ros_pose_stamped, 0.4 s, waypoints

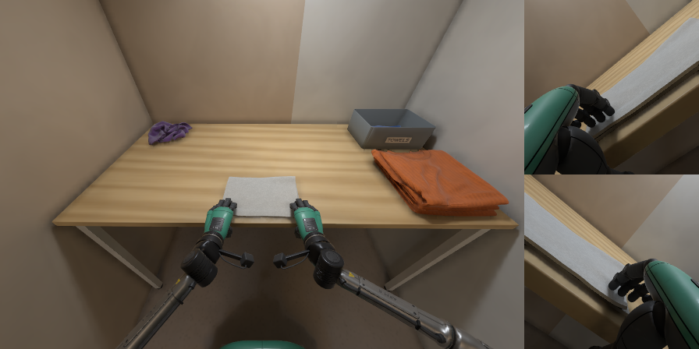R 485 -112 -6, 56 4 -83, 82 8 56, 73, tips 15 3 124, 21 91 125, 4 91 125, -13 91 122, -28 93 108. L 486 105 -6, 56 -5 -83, -82 9 -56, 73, tips 15 -3 124, 21 -91 125, 4 -91 125, -13 -91 122, -28 -93 108. Base. Head 0 34. Camera 141 0 505, 75 0 -66, 0 -100 0
right_pose: {position: {x: 0.4848, y: -0.1125, z: -0.0061}, orientation: {x: 0.645, y: 0.705, z: 0.214, w: 0.202}}
right_gripper: {position: 0.0731}
right_thumb: {thumb_x: 0.0149, thumb_y: 0.0032, thumb_z: 0.1242}
right_index: {index_x: 0.0214, index_y: 0.0913, index_z: 0.1252}
right_middle: {middle_x: 0.0040, middle_y: 0.0914, middle_z: 0.1249}
right_ring: {ring_x: -0.0128, ring_y: 0.0906, ring_z: 0.1216}
right_little: {little_x: -0.0276, little_y: 0.0926, little_z: 0.1079}
left_pose: {position: {x: 0.4864, y: 0.1053, z: -0.0062}, orientation: {x: -0.641, y: 0.708, z: -0.214, w: 0.201}}
left_gripper: {position: 0.0728}
left_thumb: {thumb_x: 0.0150, thumb_y: -0.0030, thumb_z: 0.1244}
left_index: {index_x: 0.0209, index_y: -0.0909, index_z: 0.1252}
left_middle: {middle_x: 0.0036, middle_y: -0.0908, middle_z: 0.1250}
left_ring: {ring_x: -0.0125, ring_y: -0.0907, ring_z: 0.1216}
left_little: {little_x: -0.0279, little_y: -0.0925, little_z: 0.1080}
base: {forward: 0.0000, left: 0.0000, turn_left: 0.000}
head: {pan: 0.001, tilt: 0.602}

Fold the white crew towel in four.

right_pose: {position: {x: 0.4853, y: -0.1132, z: -0.0084}, orientation: {x: 0.647, y: 0.703, z: 0.214, w: 0.202}}
right_gripper: {position: 0.0639}
right_thumb: {thumb_x: 0.0149, thumb_y: 0.0097, thumb_z: 0.1242}
right_index: {index_x: 0.0207, index_y: 0.0844, index_z: 0.1251}
right_middle: {middle_x: 0.0041, middle_y: 0.0855, middle_z: 0.1252}
right_ring: {ring_x: -0.0128, ring_y: 0.0851, ring_z: 0.1216}
right_little: {little_x: -0.0276, little_y: 0.0836, little_z: 0.1089}
left_pose: {position: {x: 0.4861, y: 0.1048, z: -0.0091}, orientation: {x: -0.643, y: 0.708, z: -0.212, w: 0.200}}
left_gripper: {position: 0.0718}
left_thumb: {thumb_x: 0.0150, thumb_y: -0.0031, thumb_z: 0.1245}
left_index: {index_x: 0.0210, index_y: -0.0899, index_z: 0.1252}
left_middle: {middle_x: 0.0037, middle_y: -0.0901, middle_z: 0.1251}
left_ring: {ring_x: -0.0124, ring_y: -0.0904, ring_z: 0.1215}
left_little: {little_x: -0.0278, little_y: -0.0917, little_z: 0.1080}
base: {forward: -0.0001, left: -0.0001, turn_left: 0.000}
